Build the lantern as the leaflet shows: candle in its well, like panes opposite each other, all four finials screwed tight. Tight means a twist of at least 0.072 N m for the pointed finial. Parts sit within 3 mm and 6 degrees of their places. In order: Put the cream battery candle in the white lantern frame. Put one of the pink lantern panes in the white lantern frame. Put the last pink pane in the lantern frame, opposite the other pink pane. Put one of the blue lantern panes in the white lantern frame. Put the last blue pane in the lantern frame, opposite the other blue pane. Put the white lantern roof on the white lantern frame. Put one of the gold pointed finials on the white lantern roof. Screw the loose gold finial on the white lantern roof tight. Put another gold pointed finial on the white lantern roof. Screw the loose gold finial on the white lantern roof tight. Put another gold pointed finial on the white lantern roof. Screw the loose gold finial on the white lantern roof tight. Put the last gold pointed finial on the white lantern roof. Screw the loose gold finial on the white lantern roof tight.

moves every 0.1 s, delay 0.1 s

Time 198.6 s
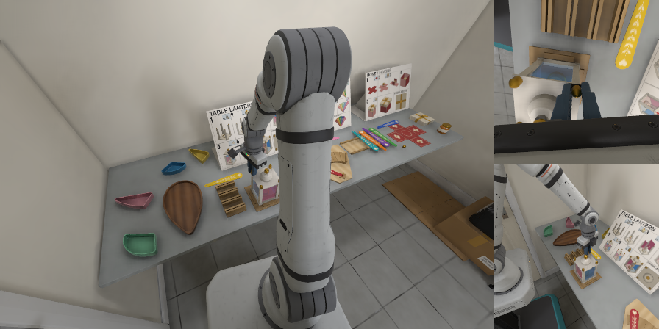C547 R507651379500600500449500586013e520526317 E486547

R500501501500559499500
R500501501500559499500
R500501501500556500500
R500501501500535500500
R500501500500512500500
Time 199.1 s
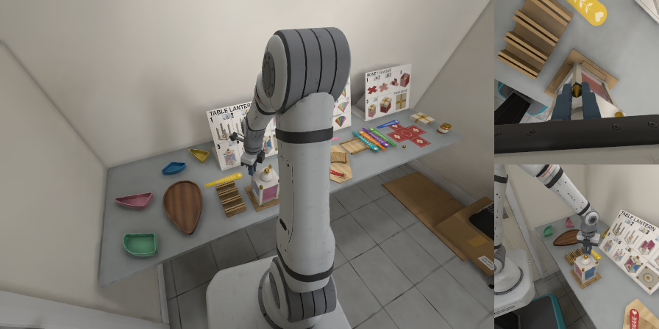C547 R507651379500600500553500585013e520526317 E486547

R500501500500502500500
hold
R500501500500500500514
R500501500500500500506
hold
